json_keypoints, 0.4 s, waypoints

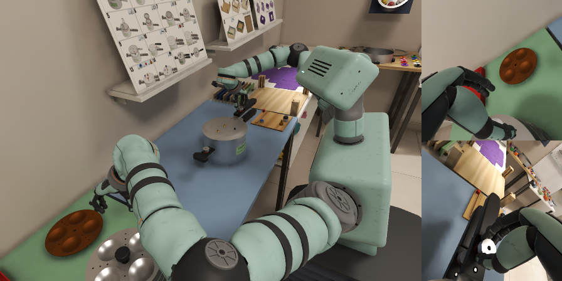R 525 -335 172, 0 0 -100, -33 -94 0, 18, tips 12 22 104, 21 51 104, 5 55 105. L 542 384 217, 0 0 -100, -91 -41 0, 59, tips 12 -4 104, 18 -75 105, 3 -76 105. Base. Camera 113 611 685, 44 -70 -56, -87 -49 -5
{"right": {"points": [524.7, -335.1, 292.0, 530.9, -316.6, 172.0, 518.3, -352.8, 171.9], "thumb": [12.2, 22.1, 104.1], "index": [20.7, 51.1, 104.5], "middle": [4.6, 55.0, 104.7]}, "left": {"points": [542.4, 384.0, 336.9, 506.4, 367.8, 216.9, 578.5, 400.6, 216.9], "thumb": [12.5, -3.7, 104.1], "index": [18.0, -75.5, 105.3], "middle": [3.3, -75.6, 105.0]}, "base": [0.0, 0.0, 0.000]}

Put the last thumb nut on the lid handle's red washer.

{"right": {"points": [523.5, -336.4, 291.6, 534.7, -331.8, 171.6, 512.7, -340.0, 171.5], "thumb": [14.3, 32.3, 101.7], "index": [19.7, 46.6, 103.1], "middle": [4.6, 50.1, 102.8]}, "left": {"points": [542.6, 384.1, 336.9, 506.4, 367.9, 216.9, 578.6, 400.8, 216.9], "thumb": [12.4, -3.4, 104.1], "index": [17.9, -75.6, 105.3], "middle": [3.3, -75.8, 105.0]}, "base": [-0.1, 0.1, 0.000]}
